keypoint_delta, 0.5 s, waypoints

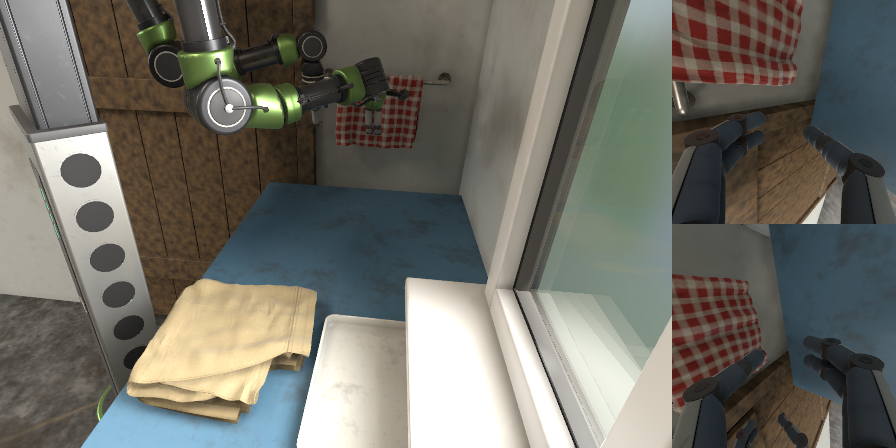R 116 290 1120, 12 81 57, -17 59 -79, 42, tips 0 -30 145, 12 29 147, -12 29 147. L -40 293 1215, 11 66 75, -9 75 -65, 42, tips 0 30 146, 12 -29 147, -12 -29 147. Base. Camera 597, 1 48 88, 100 -2 0

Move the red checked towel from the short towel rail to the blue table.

R613401637486484517493497514t500500500i500500500m500500500 L570393584496509489497506499t500500500i500499500m500500500 B500500500
